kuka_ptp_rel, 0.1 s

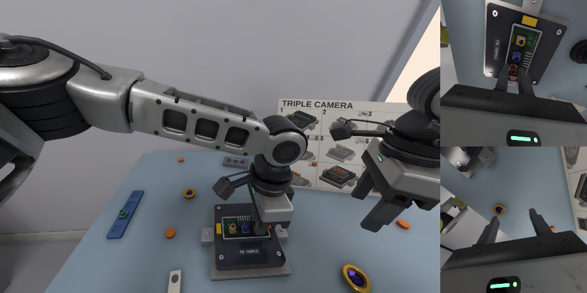R joints 132 83 -107 135 -69 104 -3, 275 -304 142, 1 0 -100, 83 -55 1, 64. L joints 113 -8 -102 94 113 -74 3, 308 -117 72, 0 0 -100, 100 -6 0, 20. Torso joints 238. Base. Camera 129 -11 384, 85 -10 -52, -12 -99 0

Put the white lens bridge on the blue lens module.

R: PTP_REL {A1 0.05, A2 -0.09, A3 0.04, A4 -0.08, A5 0.09, A6 0.05, A7 0.02}
L: PTP_REL {A1 1.45, A2 1.53, A3 0.58, A4 1.92, A5 1.11, A6 -0.22, A7 0.52}
